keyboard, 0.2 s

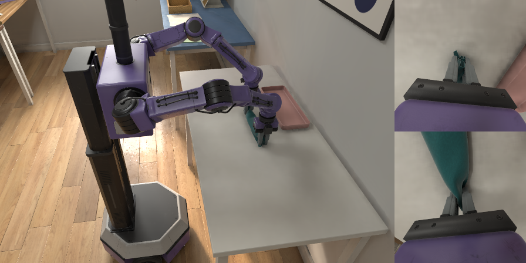R 282 879 979, 0 100 0, 99 0 11, 15. L 247 879 1209, 0 100 0, 99 0 10, 16. Base. Camera 893, -1 64 77, 100 1 0

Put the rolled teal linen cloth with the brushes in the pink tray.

R> d1 x7 L> d1 x6
